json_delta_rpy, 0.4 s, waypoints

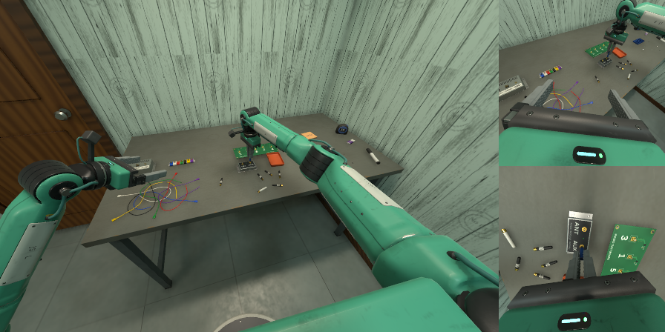R 806 -165 74, 0 0 -100, 94 35 0, 8. L 594 212 244, 69 -53 -49, -64 -76 -8, 110. Camera 139 -16 592, 74 -16 -66, -21 -98 0

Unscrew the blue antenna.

{"right": {"position": {"x": -0.5, "y": -1.5, "z": 0.9}, "rotation": {"roll": -0.2, "pitch": 0.2, "yaw": 51.6}, "grip": 0.06}, "left": {"position": {"x": 0.0, "y": -0.4, "z": 0.2}, "rotation": {"roll": 0.1, "pitch": 0.0, "yaw": 0.0}}}
